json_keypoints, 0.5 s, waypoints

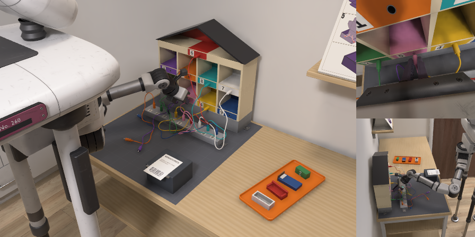R 854 137 83, 68 1 -74, 1 -100 0, 11. Base. Camera -218 -740 865, 64 55 -53, 64 -77 -2
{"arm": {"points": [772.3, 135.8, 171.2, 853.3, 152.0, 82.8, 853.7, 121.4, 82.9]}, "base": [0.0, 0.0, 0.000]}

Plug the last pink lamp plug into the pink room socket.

{"arm": {"points": [782.2, 136.6, 170.6, 863.7, 147.4, 82.7, 864.0, 127.3, 82.7]}, "base": [-0.1, 0.0, 0.000]}
